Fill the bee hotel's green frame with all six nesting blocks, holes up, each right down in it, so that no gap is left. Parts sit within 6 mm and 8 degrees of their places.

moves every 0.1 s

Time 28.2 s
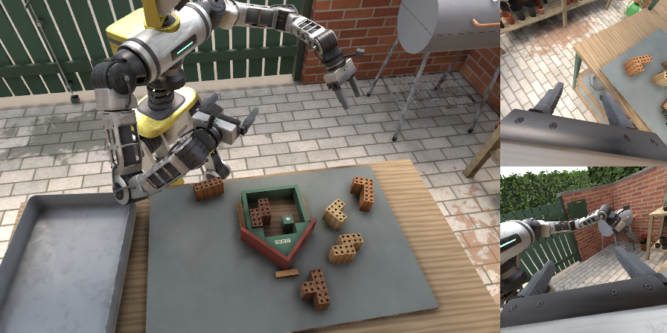C550 R492652432544507590590502456110e419699395 L589687477551575459437500422072e534662565

B500500492
B500500492
B500500491
B500500491
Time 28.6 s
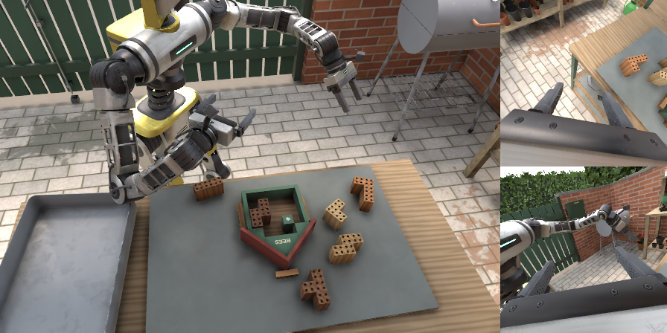C550 R491652430546507589589502454110e416699395 L588687473550575457435500424072e536662562

B500500491
B500500491
B500500491
B500500491
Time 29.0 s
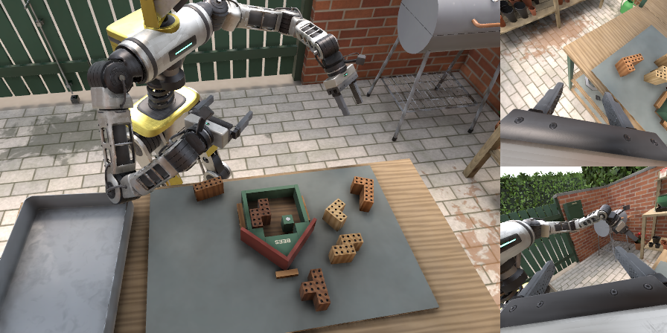C550 R489652429548507587588502452110e413699395 L587687469549575456433500425072e538662559

B500500491
B500500491
B500500491
B500500491
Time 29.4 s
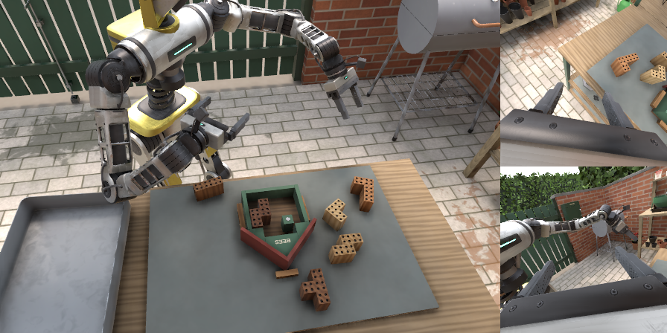C550 R487652427551507586586502449110e411699396 L587687464547575455431500428072e540662556

B500500491
B500500492
B500500493
B500500493
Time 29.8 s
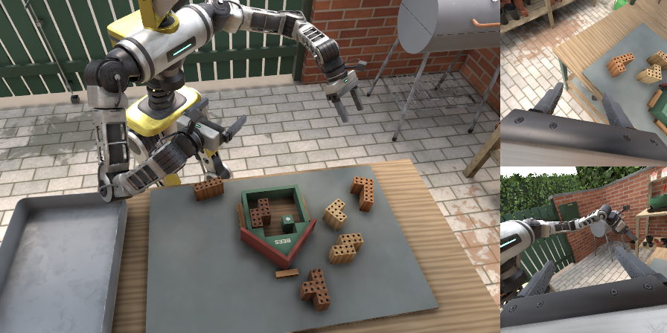C550 R485652426553507585585502447110e408699396 L586687460546575454429500429072e541662554

B500500493
B500500493
B500500493
B500500494
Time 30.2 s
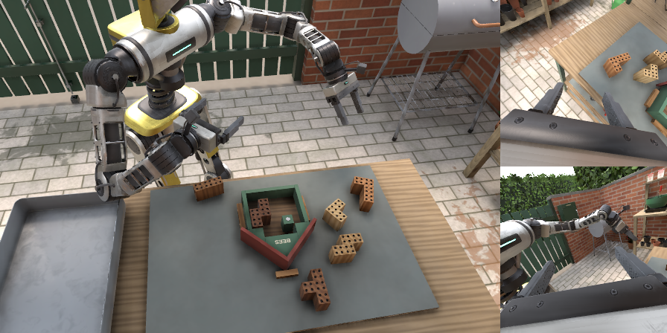C550 R484652424554507584584502445110e406699397 L585687457545575453428500431072e542662551

B500500495
B500500495
B500500496
B500500496
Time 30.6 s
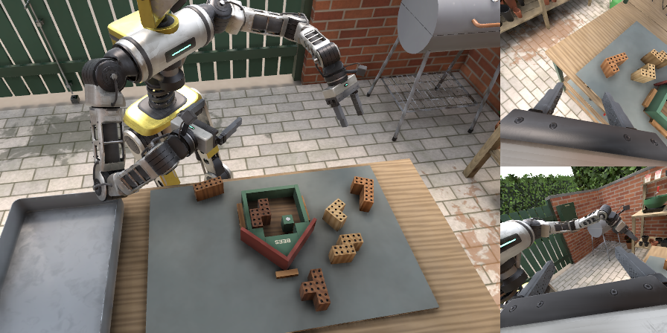C550 R483652424556507583583502444110e405699397 L584687455545575452427500432072e543662549

B500500497
B500500497
hold
hold
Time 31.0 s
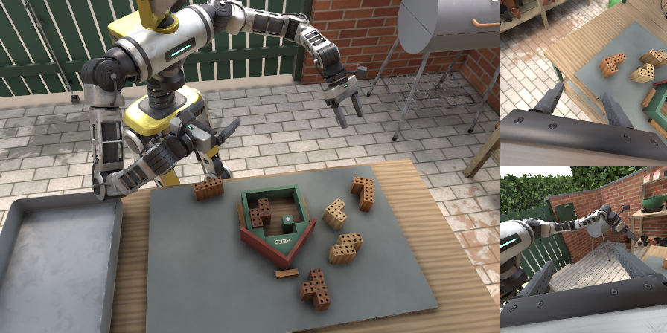C550 R482652423556507582582502443110e404699397 L584687454544575452426500432072e543662549

hold
B500500499
B500500497
B500500495
B500500492
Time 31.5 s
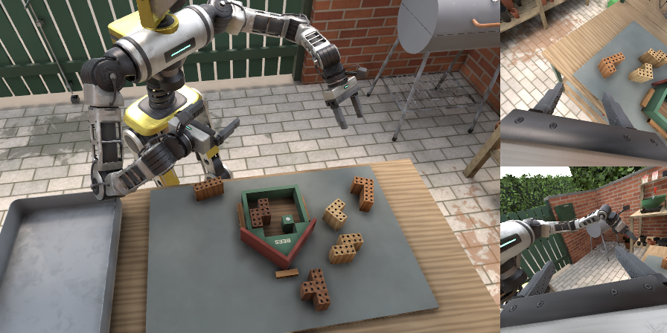C550 R482652423557507582582502443110e403699397 L584687452544575451426500433072e544662548

B500500490
B500500488
B500500487
B500500485
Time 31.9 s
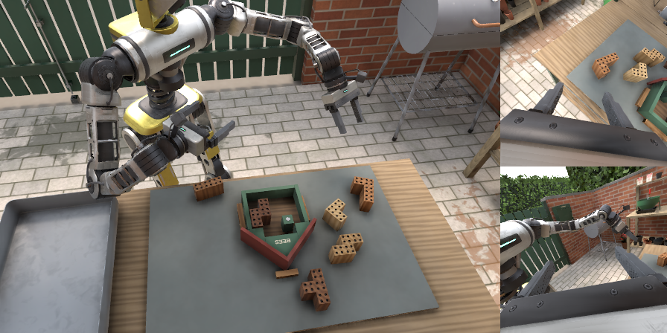C550 R479652421560507580580502440110e400699398 L582687447542575450424500435072e546662544

B500500484
B500500483
B500500483
B500500483
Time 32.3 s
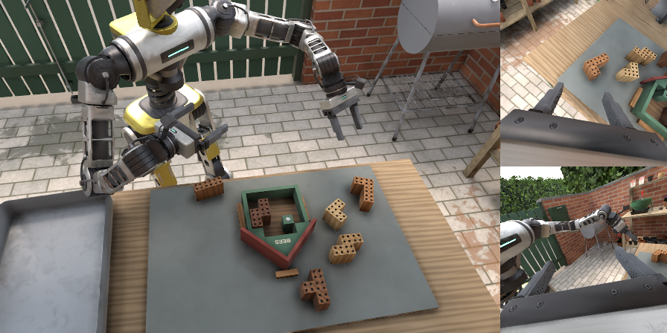C550 R475652419564507577577502436110e395699400 L580687440540575448420500439072e548662538

B500500484
B500500484
B500500486
B500500488
